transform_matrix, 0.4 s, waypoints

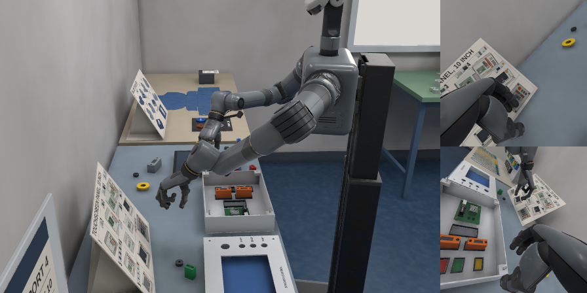R 463 -47 152, 0 1 -100, 36 93 1, 52, tips 17 12 123, 27 81 125, 6 81 125, -13 40 66. L 522 330 143, -1 0 -100, -100 -1 1, 30, tips 17 -23 123, 26 -70 125, 6 -70 125, -13 -40 67. Base. Camera 183 1589 928, 14 -90 -41, -99 -15 1
right matrix: -0.931 0.364 0.004 0.463 0.364 0.931 0.013 -0.047 0.001 0.014 -1.000 0.152; gripper: 0.052; thumb: 0.017 0.012 0.123; index: 0.027 0.081 0.125; middle: 0.006 0.081 0.125; ring: -0.013 0.040 0.066
left matrix: 0.009 -1.000 -0.006 0.522 -1.000 -0.009 0.001 0.330 -0.001 0.006 -1.000 0.143; gripper: 0.030; thumb: 0.017 -0.023 0.123; index: 0.026 -0.070 0.125; middle: 0.006 -0.070 0.125; ring: -0.013 -0.040 0.067
base: 0.000 0.000 0.000

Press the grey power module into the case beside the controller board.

right matrix: -0.630 0.777 0.013 0.570 0.777 0.630 0.003 -0.094 -0.006 0.012 -1.000 0.151
left matrix: 0.009 -1.000 -0.007 0.522 -1.000 -0.009 0.001 0.331 -0.001 0.007 -1.000 0.143; index: 0.025 -0.070 0.125
